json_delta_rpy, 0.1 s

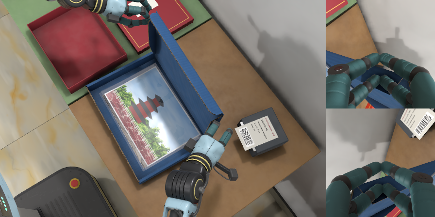R 630 -135 271, 78 34 -52, -47 -21 -86, 0, tips 18 -6 130, 19 7 130, -19 9 131, -19 -3 129. L 644 260 271, 76 -40 -52, 46 -24 86, 0, tips 18 5 130, 19 -8 130, -19 -7 131, -19 5 129. Base. Camera 364 -253 1221, 17 25 -95, 84 -54 1

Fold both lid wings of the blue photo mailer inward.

{"right": {"position": {"x": 0.6, "y": -0.8, "z": 0.2}}}
